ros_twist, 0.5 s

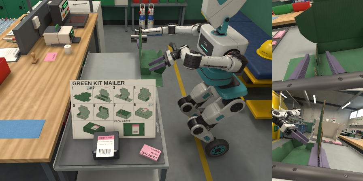R 548 -241 923, 13 99 1, 99 -13 3, 2. L 504 -33 869, 86 -12 -50, -13 -99 0, 60. Base. Camera 806 1208 1691, -12 -77 -63, -99 16 0

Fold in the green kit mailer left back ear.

right_twist: {linear: {x: 0.000, y: 0.000, z: 0.000}, angular: {x: 0.00, y: 0.00, z: 0.00}}
right_gripper: {position: 0.000}
left_twist: {linear: {x: 0.057, y: -0.008, z: -0.062}, angular: {x: 0.00, y: -0.05, z: 0.02}}
left_gripper: {position: 0.024}
cmd_vel: {linear: {x: 0.000, y: 0.000}, angular: {z: 0.000}}
